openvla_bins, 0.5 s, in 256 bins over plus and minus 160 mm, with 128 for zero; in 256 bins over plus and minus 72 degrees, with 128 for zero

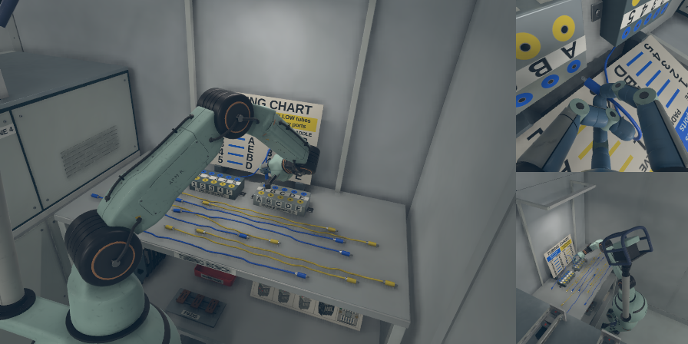R 34 -1 1242, -44 15 89, -28 -96 2, 14, tips 0 28 100, 8 1 142, -8 1 141. Base. Camera 712, 4 -87 -49

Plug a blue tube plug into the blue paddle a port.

125 140 131 128 128 128 17 128 128 128 128 128 128 128 128 128 128 128 128
